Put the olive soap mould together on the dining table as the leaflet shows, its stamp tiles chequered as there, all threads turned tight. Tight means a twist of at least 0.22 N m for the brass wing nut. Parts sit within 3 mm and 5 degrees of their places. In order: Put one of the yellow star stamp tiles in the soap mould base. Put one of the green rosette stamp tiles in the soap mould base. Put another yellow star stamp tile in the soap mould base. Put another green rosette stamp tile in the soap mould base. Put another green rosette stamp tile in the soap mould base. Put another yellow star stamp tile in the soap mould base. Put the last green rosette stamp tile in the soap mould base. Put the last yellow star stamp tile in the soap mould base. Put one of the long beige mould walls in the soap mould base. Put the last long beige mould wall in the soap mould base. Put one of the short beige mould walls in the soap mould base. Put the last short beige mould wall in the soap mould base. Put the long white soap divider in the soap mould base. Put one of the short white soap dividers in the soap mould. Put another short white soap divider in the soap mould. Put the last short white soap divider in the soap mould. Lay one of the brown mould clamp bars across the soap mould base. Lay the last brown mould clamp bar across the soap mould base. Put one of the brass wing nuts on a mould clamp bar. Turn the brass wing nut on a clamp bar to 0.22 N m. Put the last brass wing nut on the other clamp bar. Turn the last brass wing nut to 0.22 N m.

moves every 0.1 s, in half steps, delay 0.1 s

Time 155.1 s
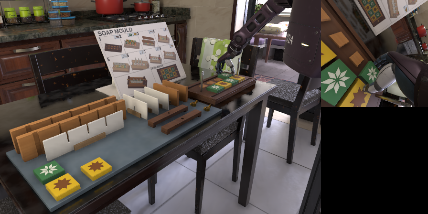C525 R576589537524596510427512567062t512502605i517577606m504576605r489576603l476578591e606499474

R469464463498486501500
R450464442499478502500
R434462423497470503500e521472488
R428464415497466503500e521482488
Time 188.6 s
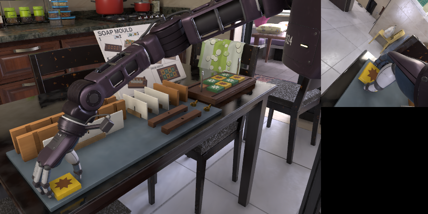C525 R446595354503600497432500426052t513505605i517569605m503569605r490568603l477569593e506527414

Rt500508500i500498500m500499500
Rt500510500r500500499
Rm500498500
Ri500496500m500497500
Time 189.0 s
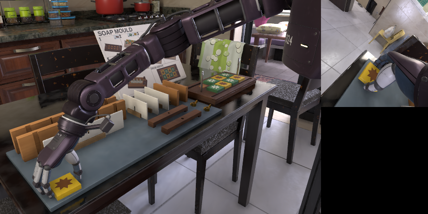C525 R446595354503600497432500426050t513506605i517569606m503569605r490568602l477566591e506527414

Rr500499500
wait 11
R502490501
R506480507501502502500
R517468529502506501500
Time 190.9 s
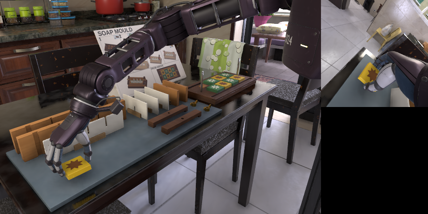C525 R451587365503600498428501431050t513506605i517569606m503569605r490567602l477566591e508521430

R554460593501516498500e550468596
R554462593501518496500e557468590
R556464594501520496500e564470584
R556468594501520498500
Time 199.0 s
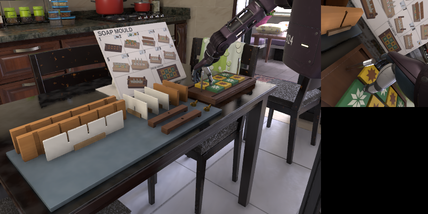C525 R545590506521598507425512566062t513502604i518578605m503576605r490576602l478575592e601498476

Ri500499500
hold
R499498498
hold
R499496498
R497484497
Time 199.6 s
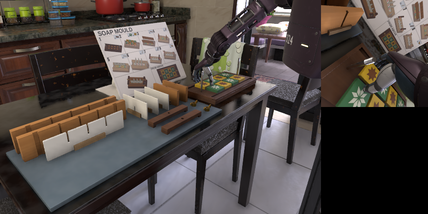C525 R545590505521598506425512566061t513502604i518576605m503576605r490576602l478575592e602498476

R490468495t500506500i500493500m500494500r500494500l499497500
R473456491498500501500t500512500i500487500m500488500r500488500l499489500
R454450486t500512500i500487500m500488500r500488500
R429450477497500503500t500503500i500499500m500496500r500494500l500496499
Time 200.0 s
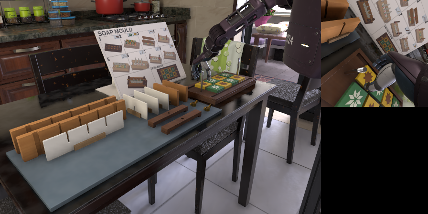C525 R541582504521598506426512566045t513510604i518567605m503568605r490568602l477567593e603496476

R410454470495500506500t500508499i500496499m500498499r500495500l500498499e463508515
R400458462494500508500t500503500i500497500m500496500e450514514
R402462457494500508500t500504500e442510517
R404468449496500507500t501508499i500496500m500497500e435508514
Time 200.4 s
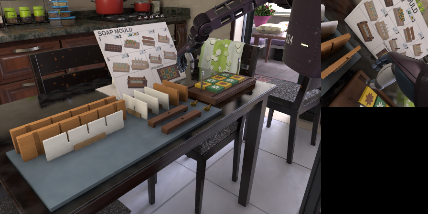C525 R522573497516599502425511565033t513517604i517562605m503562605r490561602l477563592e596497478

R408474439495502506500t502520495i500490498m500495498
R411478430494502508500t500504500i500498500m500498500
R415484422494500508500t499493502i500503501m500501501
R422490418494500508500
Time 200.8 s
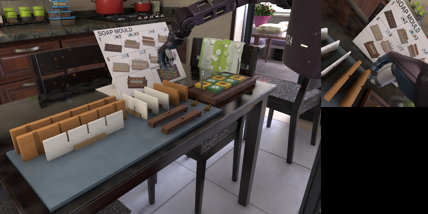C525 R503568484511599498425510566017t514528603i518556604m503559605r490561602l477563592e581498480

R427494413494500508500
R428498410494500508500
R430500410493500510500e418502488
R430504410493500510500
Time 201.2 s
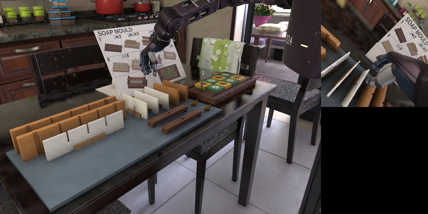C525 R487567465506600493425509565030t512518605i518560605m503561606r490561602l477563592e564500480

R430504410495500510500
R430506410495500510500
R429504414495500510500
R428506415495500510500
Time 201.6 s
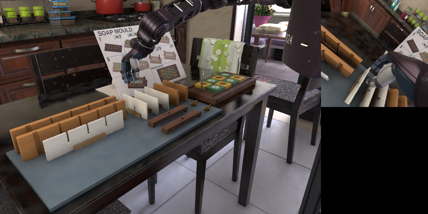C525 R472568446499599488424507565030t512518605i518560605m503561606r490561602l477563592e546501474

R428506415495502512500e420512452
R427508413495502512500e419512444
R426506415495500512500
R426508417495500510500
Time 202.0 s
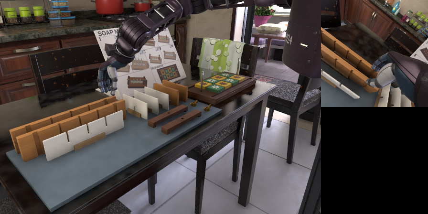C525 R456570427491598485425504566030t512518605i518560605m503561606r490561602l477563592e528504464

R429510420495502510500
R438512430496502509500
R453512447496500509500
R475514470
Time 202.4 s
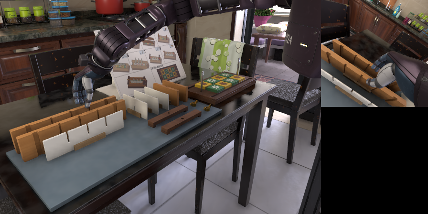C525 R442572411485597481425501566030t512518605i518560605m503561606r490561602l477563592e515509450

R491516490e492506488
R500512500501500502500
R502506499
hold
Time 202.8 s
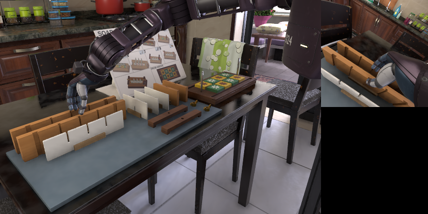C525 R439575409483597480425500566030t512518605i518560605m503561606r490561602l477563592e513511445

R501500498
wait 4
R504498499
hold
hold
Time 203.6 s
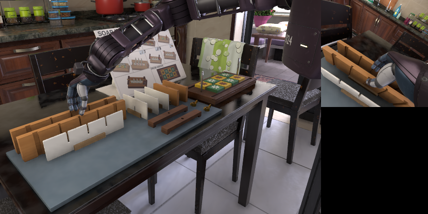C525 R440576409483597480425500566030t512518605i518560605m503561606r490561602l477563592e513512446

hold
R504510499
R504524499
R503534497
R501536498t500507500i500495500m500494500r500495500l500495500
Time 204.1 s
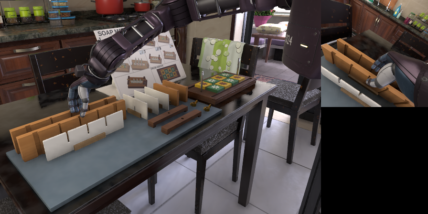C525 R440578409483597480425500566030t512518605i518560605m503561606r490561602l477563592e513513445

R501528498
R502520499t500507500i500494500m500494500r500495500l500495500
Rt500506500i500494500m500494500r500495500l500495500
Rt500506500i500494500m500494500r500495500l500495500
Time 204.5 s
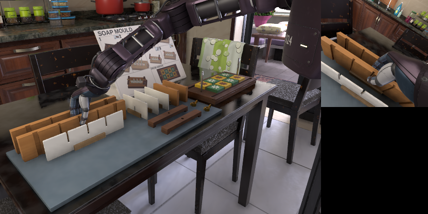C525 R440585409483597480425500566017t513525605i518555606m503554606r490556602l477557592e513517443

R501498498t500506500i500494500m500494500r500494500l500495500
Rt500504498i500498499m500499499r500493500l500493500
Rt501509496i500496498m500498498
Rt501513495i500496498r500498499
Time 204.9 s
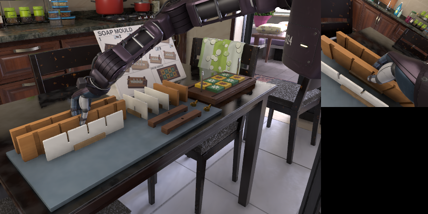C525 R440585409483597480425500566012t512527606i518551606m503551606r489550603l477551592e513517443

Rr500497499
hold
R501496498t501511497i500495499
R501484498
R501468498
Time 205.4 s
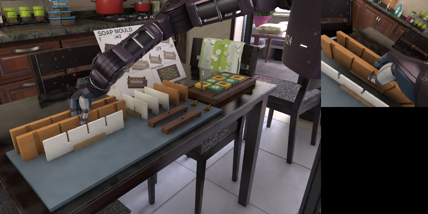C525 R440585409484597481425500566011t513527605i518551605m503551605r489549603l476549592e513517444

R504448499e499468513
R507432504e504458522
R518418518500498500500e514452535
R530408533501496502500t499511497i499494498r501497499
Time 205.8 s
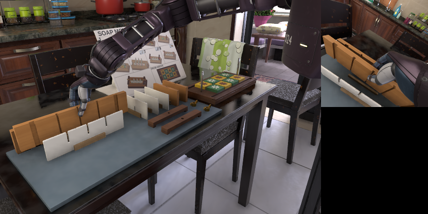C525 R440576410483597481425500566011t514528605i518552606m503551605r489549603l477548592e513511446

R550418552501494502500
R567440566500494500500
R577460573501494502500
R582476576501494502500
